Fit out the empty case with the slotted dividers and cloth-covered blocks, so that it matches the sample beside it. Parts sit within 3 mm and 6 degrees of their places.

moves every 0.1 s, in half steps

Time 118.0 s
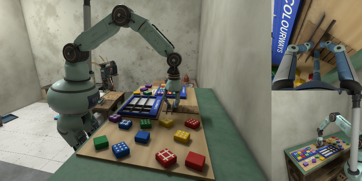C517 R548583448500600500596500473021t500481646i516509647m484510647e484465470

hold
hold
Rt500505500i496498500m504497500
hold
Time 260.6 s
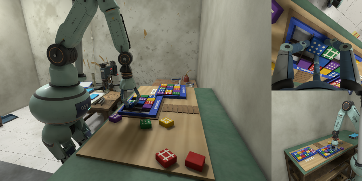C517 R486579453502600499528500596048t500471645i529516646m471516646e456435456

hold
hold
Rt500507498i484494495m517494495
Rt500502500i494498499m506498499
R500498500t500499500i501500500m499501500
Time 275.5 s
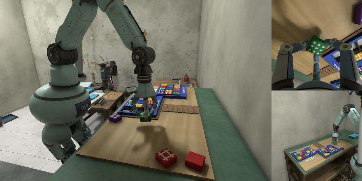C517 R506572404500600500498500600048t500470646i529515646m471515646e458445433

R504460566500522500500
R506478590500526500500
R506494600500528500500
R506510596502528500500
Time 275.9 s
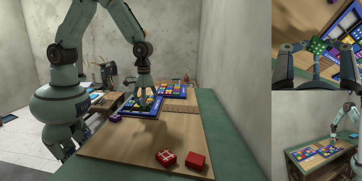C517 R507568424501600499517501598048t500470646i529515646m471515646e456439443

R504520580502524500500
R502532548500516500500
R502534518500508500500
R500524504
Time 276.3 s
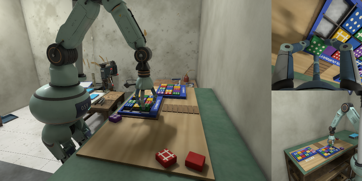C517 R508575433500600499528501596048t500470646i529515646m471515646e460440447

R500510500m521492492
hold
hold
hold
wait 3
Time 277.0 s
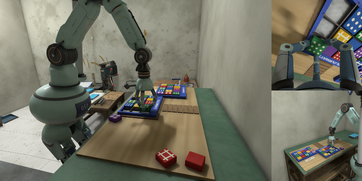C517 R508576433501600500527500596048t500470646i529515646m471515646e461441447

R500504500
R500508500498500498500
R500510500
R500508500500500500500
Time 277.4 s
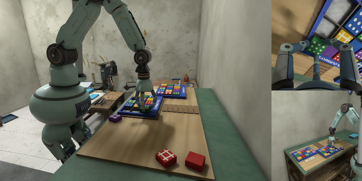C517 R508577433501600499527501596048t500470646i529515646m471515646e461442447

R500508498
R500510498
R500510500
R500506500i479493493m522492492
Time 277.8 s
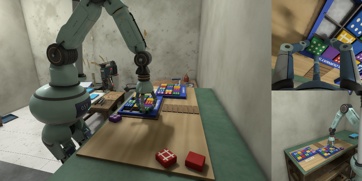C517 R508579433501600499527501596048t500470646i529515646m471515646e462443447

R500502500
hold
hold
hold
Rt500506498i489496497m511496497
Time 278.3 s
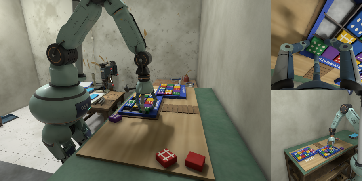C517 R508579433501600499527501596048t500470645i529516646m471516646e463443447

Rt500499500i499500500m501500500
Rt500498500i502501500m498501500
Rt500496500i503502500m497502500
Rt500492500i506504500m495504500
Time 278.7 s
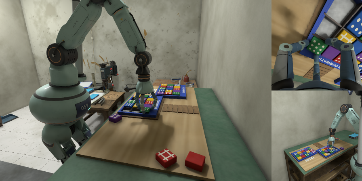C517 R508579433501600499527501596053t500468646i532517646m469517647e463443447

Rt500492501i505504500m495504500
Ri502502500m495504500
Ri500501500m496503500
R500496500m498502500
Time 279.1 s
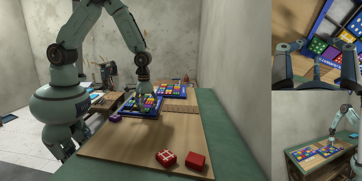C517 R508579433501600499527501596066t500460647i535520646m463521646e463443447

R500492500m501500500
R498482500500502500500
R494470498500504500500
R478466492500508500500m501499500
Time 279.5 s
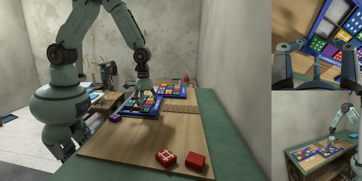C517 R507574432501600499530501596065t500460647i535520646m464521647e460441447

R452472484500514500500
R428482478500518502500
R416492474502522502500
R412498472502524500500
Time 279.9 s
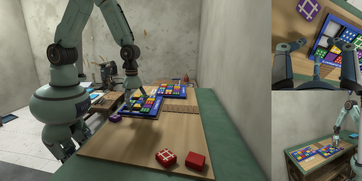C517 R491571427501600500543500590065t500460647i535520646m465520647e451434446

R412500470500522502500
R414502472500522502500
R420508474500522502500
R438514480500516502500
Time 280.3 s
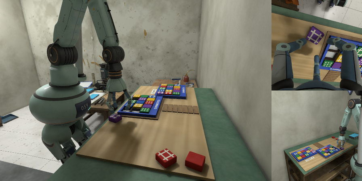C517 R473572421501600500557500582065t500460647i535520646m465520647e444431442

R464522488500510502500
R484520494500506500500
R496512498
R500504500
